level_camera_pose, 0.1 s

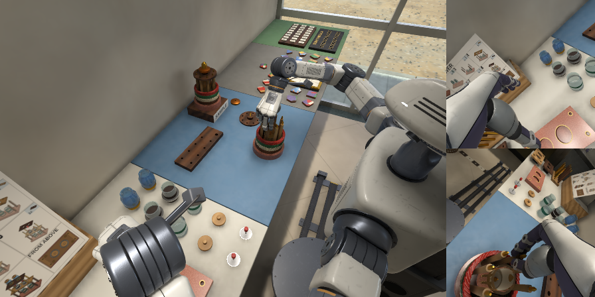R 165 621 679, 0 100 3, -49 2 -87, 4, tips 15 35 125, 24 51 125, 7 57 126, -10 41 64, -22 39 57. L -170 462 157, 0 100 0, 80 0 -60, 96, tips 15 12 123, 21 -106 124, 4 -106 125, -13 -107 122, -28 -104 102. Base. Camera 792, -2 74 67, 100 3 0
R541655420500600503451502413004t500500500i500500500m500500500r500500500l500500500 L458616289500600500580500440096t500500500i500500500m500500500r500500500l500500500 B500500500

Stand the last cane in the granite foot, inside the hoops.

R541657420500600503451503413000t500503499i499500500m500497499
